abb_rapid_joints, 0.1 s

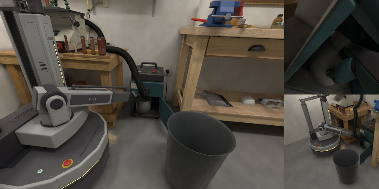R joints -52 72 143 31 -32 -45, 441 608 142, 7 14 -99, 23 96 16, 0, tips 16 42 121, 23 57 122, 4 51 123, -13 52 119, -27 56 107. Torso joints 12. Camera 570 -532 842, -8 89 -45, 99 11 4
MoveAbsJ [-52.1,72.5,143.1,30.6,-32.3,-45.3], vmax, fine, tool0;
g_MoveTo 0.0;
Set_thumb [16.2,41.9,121.3];
Set_index [23.0,57.4,121.5];
Set_middle [4.0,51.4,122.6];
Set_ring [-13.0,52.5,118.9];
Set_little [-26.6,55.6,106.9];
Set_torso [11.5];

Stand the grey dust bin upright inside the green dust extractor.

MoveAbsJ [-52.1,72.1,145.3,31.2,-32.0,-46.0], vmax, fine, tool0;
g_MoveTo 0.4;
Set_thumb [15.7,69.4,106.3];
Set_index [20.0,41.4,115.5];
Set_middle [5.0,45.4,119.6];
Set_ring [-11.0,45.4,115.8];
Set_little [-26.6,58.5,107.9];
